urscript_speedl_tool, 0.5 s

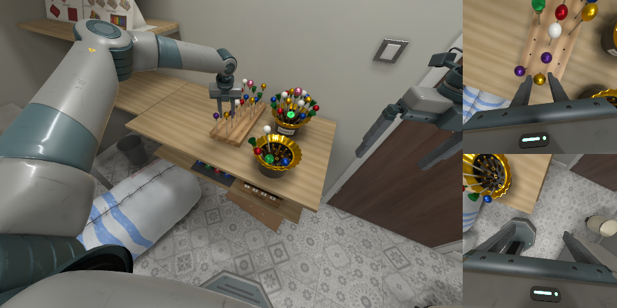R 394 319 272, 0 100 0, 96 0 -28, 128. L -23 481 679, 1 98 21, 100 0 -2, 43. Base. Camera 645, 0 75 67, 100 0 0

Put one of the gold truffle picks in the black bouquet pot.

speedl(in_tool([-0.001, 0.000, 0.000, 0.00, 0.00, 0.00]), a=5) # right
rq_move(0) # right
speedl(in_tool([0.001, -0.001, 0.000, 0.01, -0.01, 0.00]), a=5) # left
rq_move(188) # left
set_base([0.000, 0.000, 0.000])
